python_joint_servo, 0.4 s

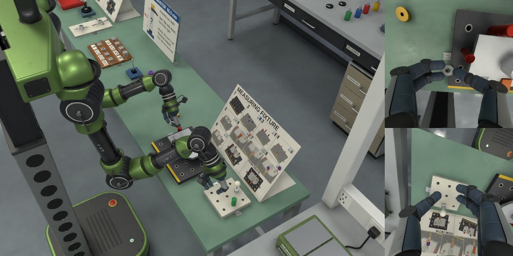R joints 29 4 123 -24 -94 -149, 423 -463 150, 0 0 -100, -36 93 0, 28, tips 0 -23 146, 12 22 146, -12 22 147. L joints -24 10 103 35 -94 123, 476 -25 79, 0 1 -100, 0 -100 -1, 12, tips 0 15 129, 12 -14 131, -12 -14 130. Torso joints 624. Base. Camera -77 -1159 1367, 35 60 -72, 86 -50 0
right.servo_j([0.510, 0.078, 2.154, -0.421, -1.649, -2.609])
right.gripper.move(0.028)
right.move_thumb(0.000, -0.023, 0.146)
right.move_index(0.012, 0.022, 0.146)
right.move_middle(-0.012, 0.022, 0.147)
left.servo_j([-0.420, 0.174, 1.804, 0.619, -1.636, 2.142])
left.gripper.move(0.012)
left.move_thumb(0.000, 0.015, 0.129)
left.move_index(0.012, -0.014, 0.131)
left.move_middle(-0.012, -0.014, 0.130)
torso.move(0.624)
base.move(0.000, 0.000, 0.000)

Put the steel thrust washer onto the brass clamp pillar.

left.servo_j([-0.729, 0.206, 1.817, 0.500, -1.520, 2.404])
left.gripper.move(0.000)
left.move_thumb(0.000, 0.012, 0.127)
left.move_index(0.012, -0.011, 0.129)
left.move_middle(-0.012, -0.012, 0.129)
